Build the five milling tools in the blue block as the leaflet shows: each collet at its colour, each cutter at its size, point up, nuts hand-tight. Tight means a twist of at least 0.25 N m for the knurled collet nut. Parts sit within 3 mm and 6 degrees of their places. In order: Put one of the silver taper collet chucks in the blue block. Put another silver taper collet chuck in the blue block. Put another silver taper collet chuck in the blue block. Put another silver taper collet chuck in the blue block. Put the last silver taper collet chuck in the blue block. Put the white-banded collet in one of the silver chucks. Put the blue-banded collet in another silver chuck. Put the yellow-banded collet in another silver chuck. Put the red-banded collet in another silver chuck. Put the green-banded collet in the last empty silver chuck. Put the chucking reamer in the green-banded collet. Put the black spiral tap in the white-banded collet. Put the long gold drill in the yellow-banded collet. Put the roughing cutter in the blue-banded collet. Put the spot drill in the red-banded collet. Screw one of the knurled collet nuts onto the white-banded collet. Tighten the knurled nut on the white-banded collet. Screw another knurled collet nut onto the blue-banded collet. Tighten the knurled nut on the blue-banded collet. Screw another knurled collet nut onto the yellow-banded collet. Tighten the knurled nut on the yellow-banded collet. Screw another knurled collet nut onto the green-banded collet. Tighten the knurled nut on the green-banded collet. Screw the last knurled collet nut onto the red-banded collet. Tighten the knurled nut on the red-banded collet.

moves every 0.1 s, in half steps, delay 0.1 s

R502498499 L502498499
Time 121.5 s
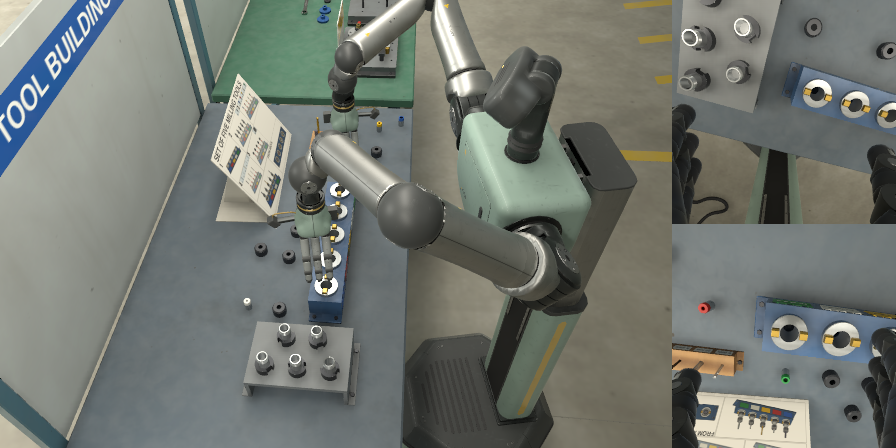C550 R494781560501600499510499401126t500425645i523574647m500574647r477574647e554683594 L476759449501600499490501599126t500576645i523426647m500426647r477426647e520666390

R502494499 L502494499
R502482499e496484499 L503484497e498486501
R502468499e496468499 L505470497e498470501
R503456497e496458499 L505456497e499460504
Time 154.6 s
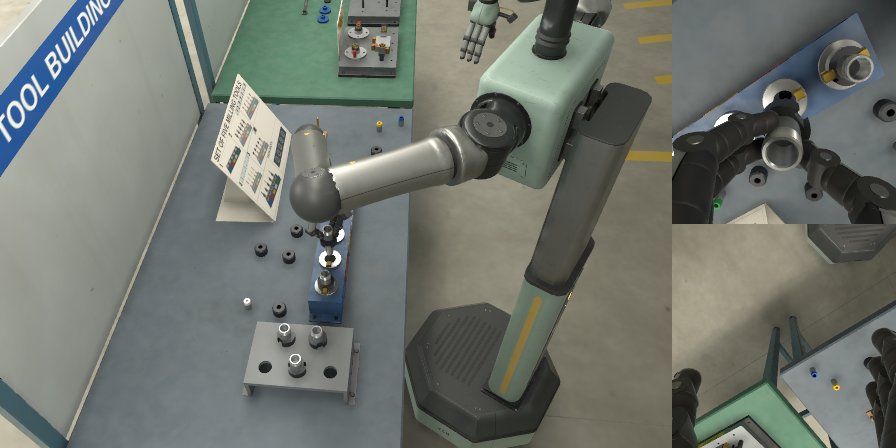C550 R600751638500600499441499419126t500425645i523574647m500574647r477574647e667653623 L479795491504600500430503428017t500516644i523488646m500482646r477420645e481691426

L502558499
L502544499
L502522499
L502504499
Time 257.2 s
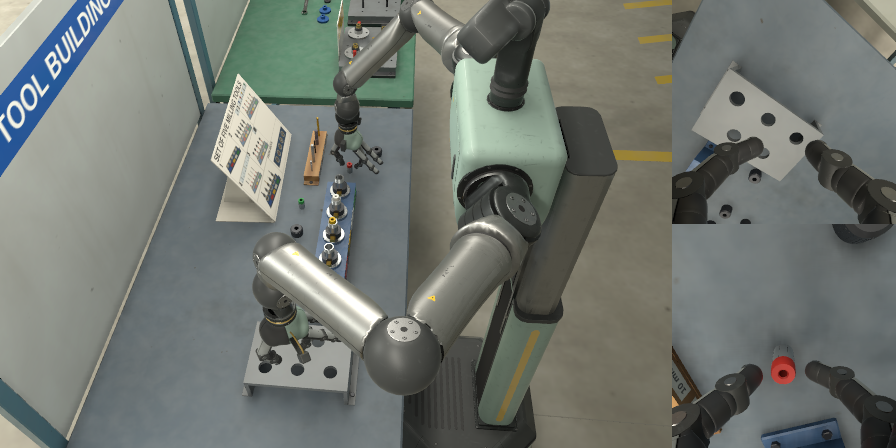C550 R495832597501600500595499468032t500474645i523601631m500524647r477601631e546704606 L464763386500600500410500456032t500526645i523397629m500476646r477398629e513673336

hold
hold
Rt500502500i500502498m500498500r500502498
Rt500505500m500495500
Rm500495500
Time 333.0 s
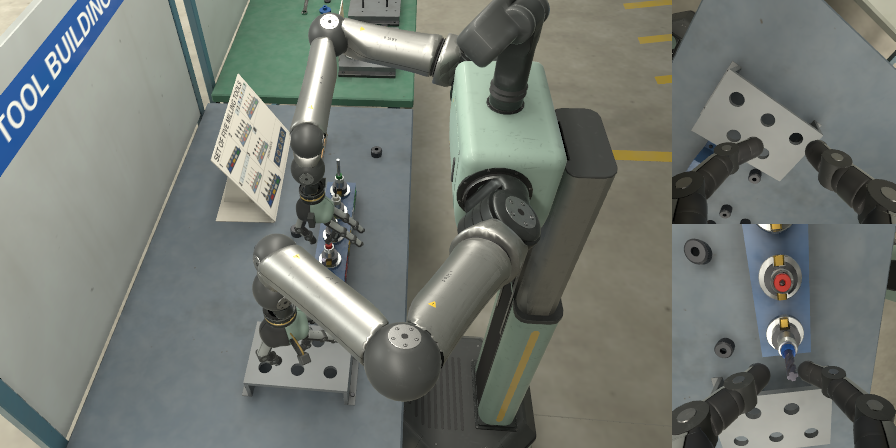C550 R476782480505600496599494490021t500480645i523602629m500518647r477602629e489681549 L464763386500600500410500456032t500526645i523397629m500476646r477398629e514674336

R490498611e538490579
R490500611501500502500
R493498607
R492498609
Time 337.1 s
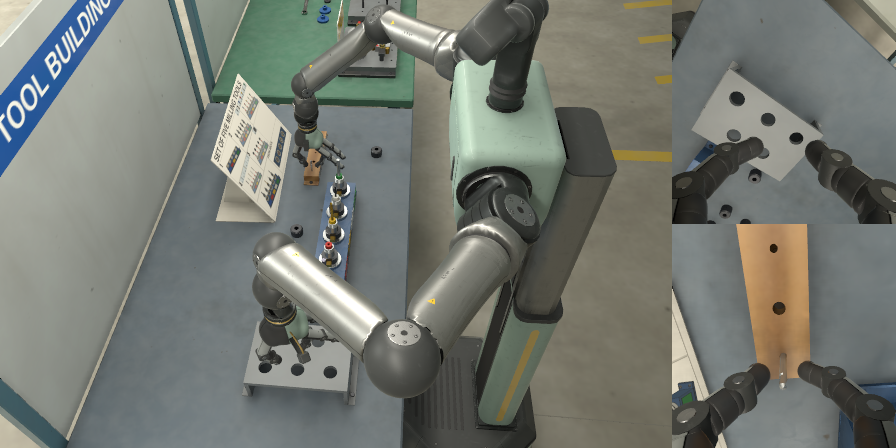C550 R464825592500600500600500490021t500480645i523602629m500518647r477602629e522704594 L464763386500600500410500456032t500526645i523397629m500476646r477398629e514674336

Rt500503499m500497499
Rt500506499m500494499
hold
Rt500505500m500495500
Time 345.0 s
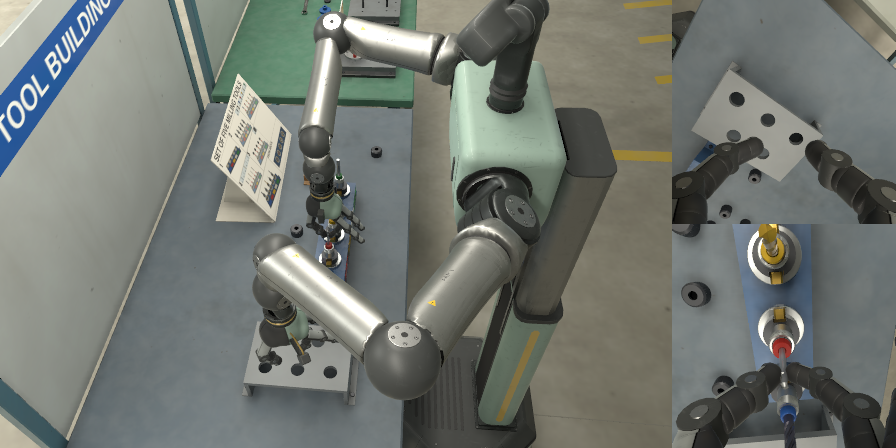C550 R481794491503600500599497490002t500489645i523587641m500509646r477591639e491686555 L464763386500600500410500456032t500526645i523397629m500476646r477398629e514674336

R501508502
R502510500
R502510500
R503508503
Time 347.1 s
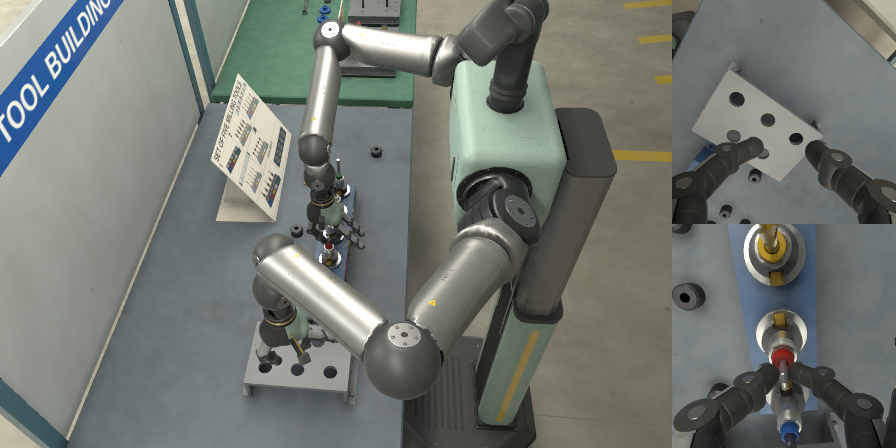C550 R480800491503600500599497490009t500486645i523587641m500512647r477591639e490690554 L464763386500600500410500456032t500526645i523397629m500476646r477398629e514674336

Ri500510493m500502500r500506495
Ri500511491r500509493
Ri500509493
R503490503i500507494r500506495e500488500
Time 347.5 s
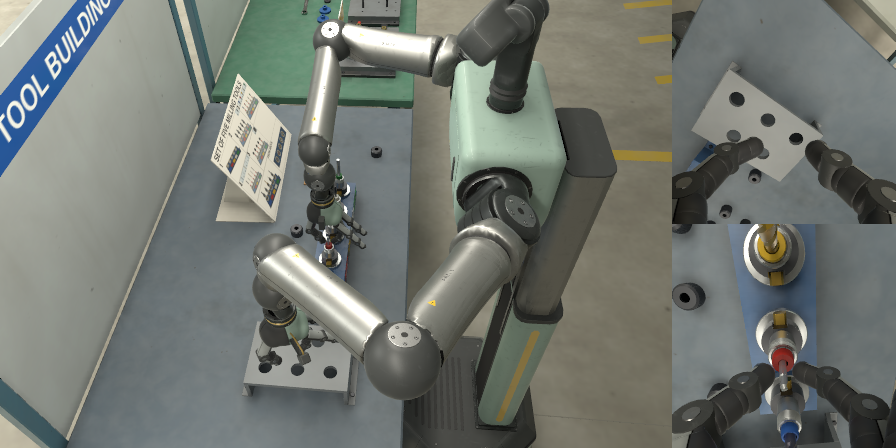C550 R480800491503600500599497490013t500484645i523595635m500515647r477598634e490690554 L464763386500600500410500456032t500526645i523397629m500476646r477398629e514674336

R503474503500500502500i500507494
R502464500501500504500i500504496r500502498
R504464501501500504500i500503497r500502498
R504472501
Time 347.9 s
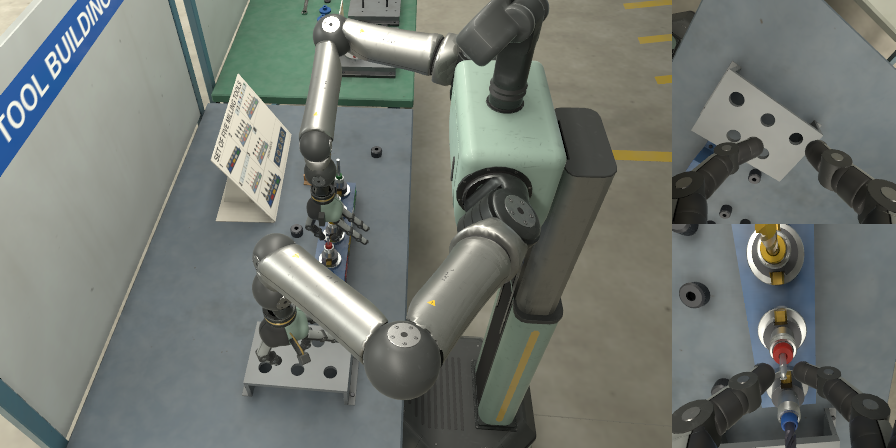C550 R480795491502600500599498490013t500484645i523601631m500515647r477601631e490686555 L464763386500600500410500456032t500526645i523397629m500476646r477398629e514674336

R503486503500500502500i500504496r500503497
R501496502i500504496
hold
hold
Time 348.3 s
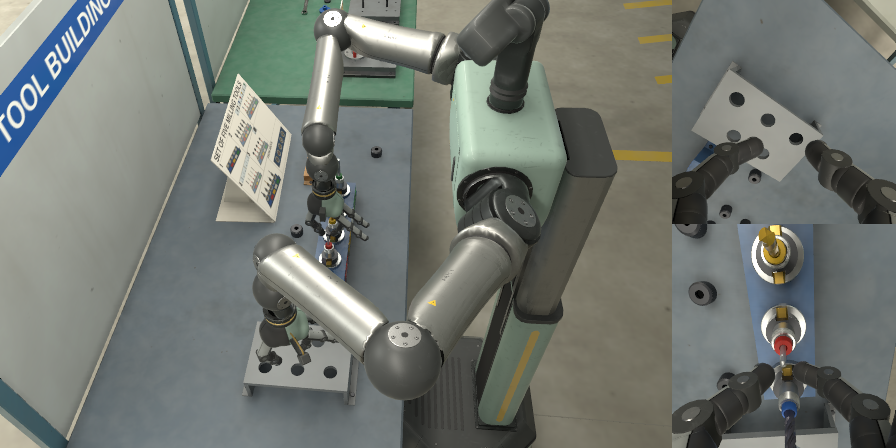C550 R480792491500600500600500490013t500484645i523599632m500515647r477600631e491684555 L464763386500600500410500456032t500526645i523397629m500476646r477398629e514674336

Rt500497501i500503498m500503501r500502498
Rt500483505i500496503m500517504r500495503
Rt500461505i500488508m500533504r500486509
Rt500451501i500480513m500549500r500479512
Rt500456496i500478512m500540497r500484508
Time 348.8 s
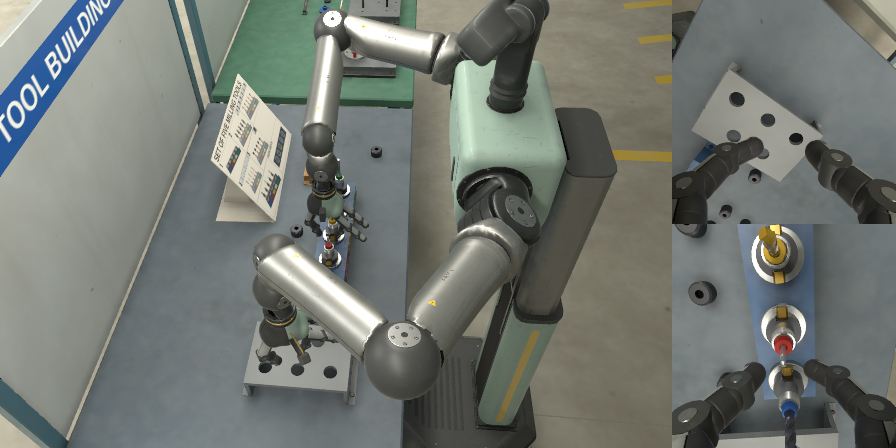C550 R481792491500600500600500490041t500470649i523596635m500529650r477593637e491684555 L464763386500600500410500456032t500526645i523397629m500476646r477398629e514674336

Rm500528496r500491504
Rt500483495m500515496r500495501
Rr500497501
Rr500497501
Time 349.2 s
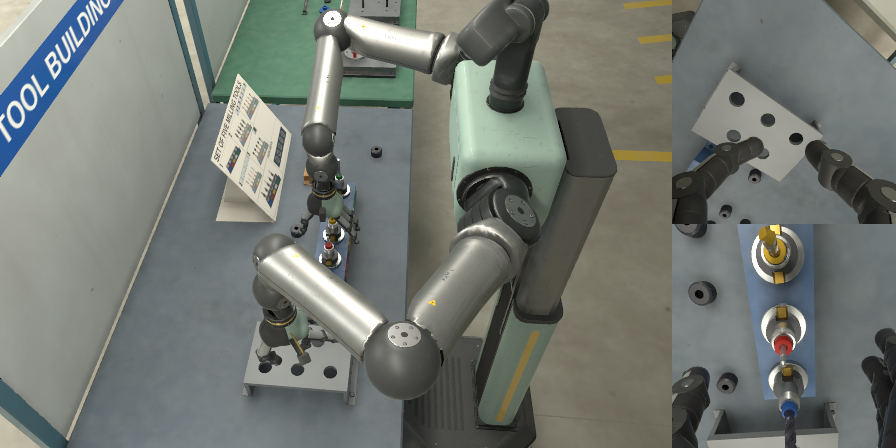C550 R481792491500600500600500490126t500428646i523575646m500572647r477576646e491684555 L464763386500600500410500456032t500526645i523397629m500476646r477398629e514674336

hold
R501484504500496500500t500503499i500496500m500496500r500496500
R499460506500488500500t500507500i500493500m500493500r500493500
R489444522500478500500t500510500i500490500m500490500r500490500
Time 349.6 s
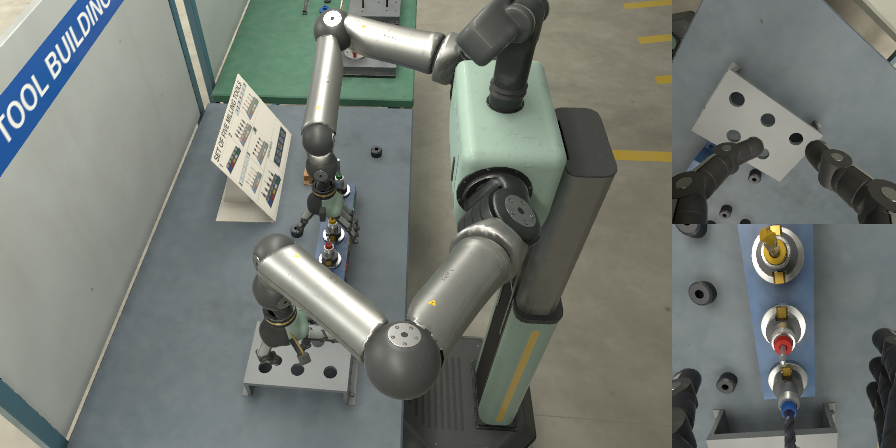C550 R480791491500600500600500491126t500425645i523573647m500573646r477573647e491684555 L464763386500600500410500456032t500526645i523397629m500476646r477398629e514674336

R474438547500466500500t500510500i500490500m500490500r500490500
R458450570500458500500t500509500i500490500m500489500r500489500
R449474584500452502500t500508500i500489500m500489500r500489500e532470545
R446502588500448502500t500506500i500489500m500489500r500489500
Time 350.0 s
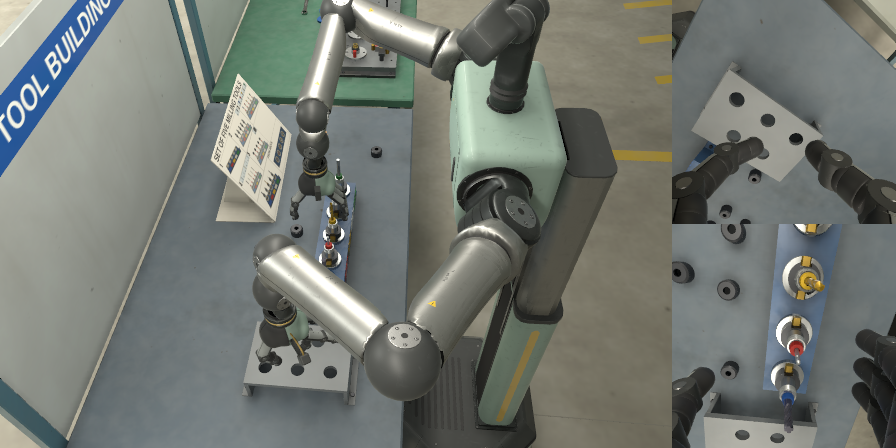C550 R474779500500600500599500515106t500437645i523561647m500560647r477561647e496675563 L464763386500600500410500456032t500526645i523397629m500476646r477398629e514674336

R443518589500444502500t500506500i500489500m500489500r500489500
R446532586502442500500t500506500i500489500m500488500r500488500
R452548579502442500500t500508500i500489500m500488500r500488500
R459564568501442502500t500509499i500489500m500488500r500488500
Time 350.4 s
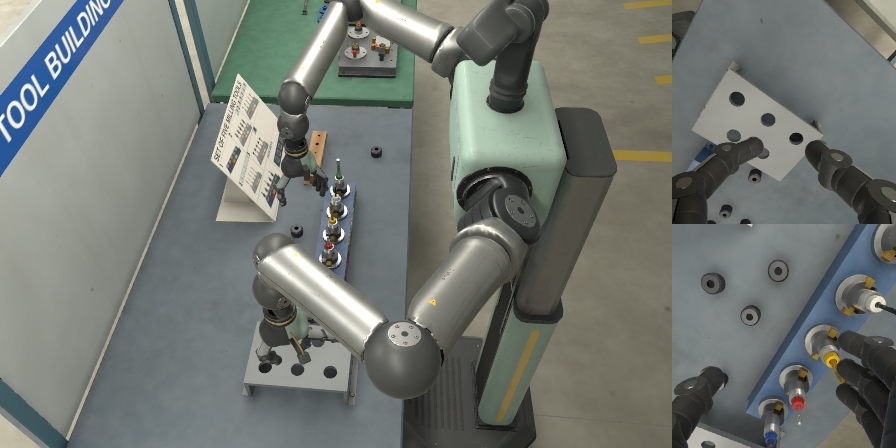C550 R462782519501600500585500553086t500444646i523548647m500547647r477547647e501674571 L464763386500600500410500456032t500526645i523397629m500476646r477398629e514674336

R468580556500444502500t500510499i500490500m500495500r500495500e492556506
R480592538500446502500t500510500i500495500m500495500r500495500e488574499
R491600520501450502500t500510500i500496500m500496500r500496500e485576492
R498602508501454502500t500510500e487578487 Le495498503
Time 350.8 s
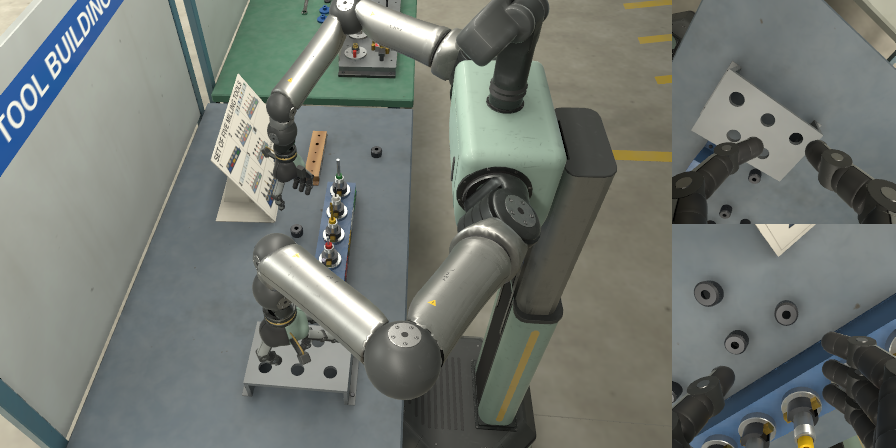C550 R454799530501600500556500583067t500453645i523536647m500537647r477538647e500685572 L464763386500600500410500456032t500526645i523397629m500476646r477398629e514674336

R501602502500458502500t500501500m500499500r500499500e486578480
R504592501500470502500t500504499i500496499m500497499r500496499e491566479
R504568501500484502500t500502500i500499500m500499500r500499500
R504542501t500501500
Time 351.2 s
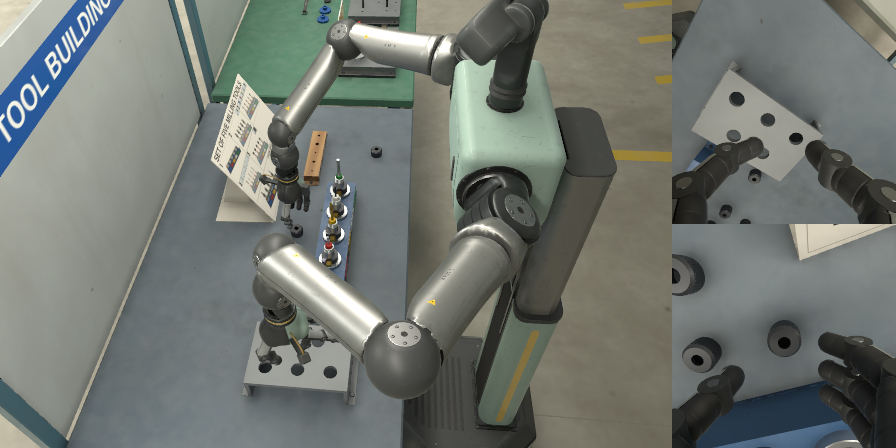C550 R454821531501600500529500596057t500460645i523534647m500534647r477534647e497700568 L464763386500600500410500456032t500526645i523397629m500476646r477398629e514674336

R504516501500498502500t500504500i500499500m500499500r500499500
Rt500501500i500501500m500501500r500501500
Rt500501500i500500499m500499500r500499500
Rt500502500i500501500m500501500r500501500
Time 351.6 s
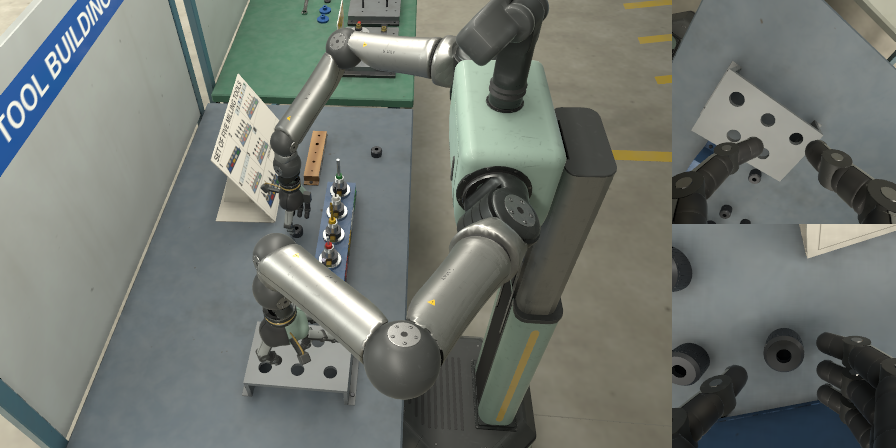C550 R454827531500600500526500597053t500463645i523533647m500533646r477533647e497704567 L464763386500600500410500456032t500526645i523397629m500476646r477398629e514674336

R500510500
R500530502
R501542502502500500500
R502542500e501542486
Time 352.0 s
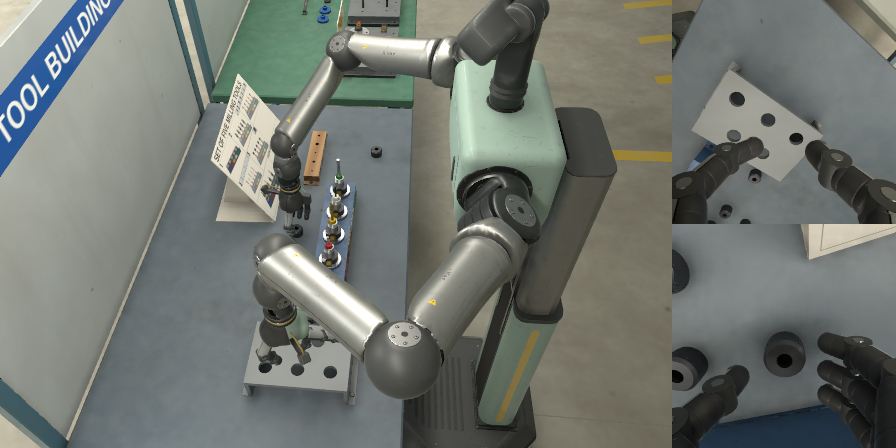C550 R454829531500600500526500597052t500464645i523534647m500534646r477534647e497706566 L464763386500600500410500456032t500526645i523397629m500476646r477398629e514674336

R502528500e505536495
hold
hold
hold
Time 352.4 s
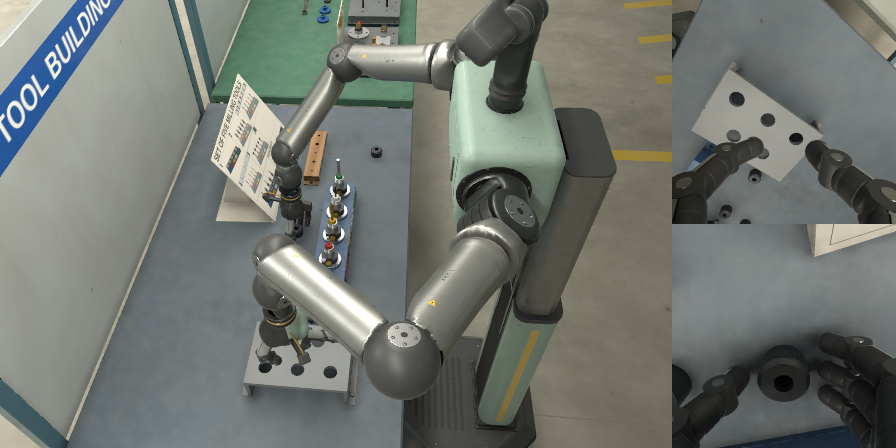C550 R454836531500600500526500597052t500464645i523534647m500534646r477534647e497712565 L464763386500600500410500456032t500526645i523397629m500476646r477398629e514674336

hold
Rt500504500i500496500m500497500r500497500
Rt500507500i500493500m500493500r500493500
Rt500510500i500490500m500490500r500490500
Rt500512500i500489500m500488500r500488500
